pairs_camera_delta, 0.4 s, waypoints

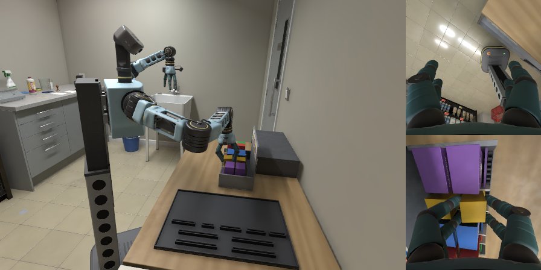R 124 112 1088, 10 94 32, -98 4 20, 37, tips 18 -27 130, 19 26 131, -19 27 131, -19 -26 131. L -222 -329 1501, -4 94 34, 42 33 -84, 112, tips 19 66 131, 19 -66 131, -19 -66 131, -19 66 131. Base. Camera 1431, 4 -94 -34

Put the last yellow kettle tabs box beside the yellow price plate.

R: position x=+0 y=+2 z=-2 rotation rx=-0.1 ry=+0.0 rz=+0.0 grip=-15 thumb thumb_x=+0 thumb_y=+7 thumb_z=-2 index index_x=+0 index_y=-12 index_z=-3 middle middle_x=+0 middle_y=-12 middle_z=-3 ring ring_x=+0 ring_y=+13 ring_z=-3 | L: position x=+0 y=+0 z=+0 | base forward=+0 left=+0 turn_left=+0.0
